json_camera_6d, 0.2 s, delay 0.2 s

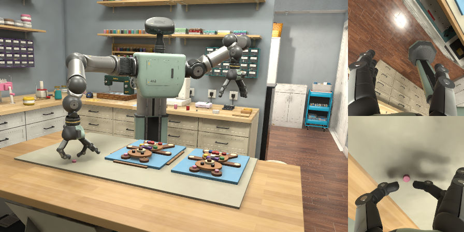R -427 178 1249, -3 98 19, 72 -11 69, 27, tips 0 -23 129, 23 102 129, 0 21 130, -23 103 129. L 333 -122 1671, -4 98 20, -95 2 -31, 126, tips 0 76 145, 23 -74 147, 0 -74 147, -23 -74 147. Base. Camera 1324, 4 -98 -19
{"right": {"position": [-0.427, 0.178, 1.249], "rotation": [-0.697, -0.158, 0.699, 0.716, -0.107, 0.690], "gripper": 0.027, "thumb": [0.000, -0.023, 0.129], "index": [0.023, 0.102, 0.129], "middle": [0.000, 0.021, 0.130], "ring": [-0.023, 0.103, 0.129]}, "left": {"position": [0.333, -0.122, 1.671], "rotation": [0.312, 0.198, -0.929, -0.949, 0.024, -0.314], "gripper": 0.126, "thumb": [0.000, 0.076, 0.145], "index": [0.023, -0.074, 0.147], "middle": [0.000, -0.074, 0.147], "ring": [-0.023, -0.074, 0.147]}, "base": [0.000, 0.000, 0.000]}

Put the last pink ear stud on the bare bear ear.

{"right": {"position": [-0.427, 0.190, 1.254], "rotation": [-0.697, -0.158, 0.699, 0.716, -0.108, 0.690], "gripper": 0.027, "thumb": [0.000, -0.023, 0.129], "index": [0.023, 0.102, 0.130], "middle": [0.000, 0.021, 0.130], "ring": [-0.023, 0.103, 0.129]}, "left": {"position": [0.333, -0.122, 1.671], "rotation": [0.312, 0.198, -0.929, -0.949, 0.023, -0.314], "gripper": 0.126, "thumb": [0.000, 0.076, 0.145], "index": [0.023, -0.074, 0.147], "middle": [0.000, -0.074, 0.147], "ring": [-0.023, -0.074, 0.147]}, "base": [0.000, 0.000, 0.000]}
